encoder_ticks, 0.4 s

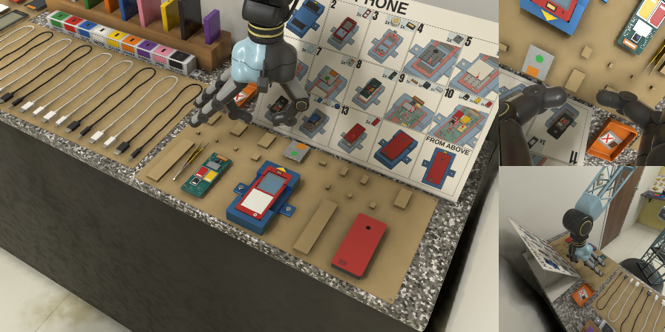R joints 0 58 30 75 -33 59 -114, 822 222 54, -5 -7 -100, -88 47 1, 35, tips 0 -30 158, 30 123 159, 0 28 160, -30 125 157. Torso joints 605. Base. Camera 537 -428 673, 26 64 -72, 93 -37 0
2046,2712,2389,2906,1668,2722,747,35,0,-30,158,30,123,159,0,28,160,-30,125,157,605,0,0,2048

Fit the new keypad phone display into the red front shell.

2085,2735,2365,2868,1706,2678,829,35,0,-31,158,30,125,157,0,28,160,-30,125,157,605,0,0,2048
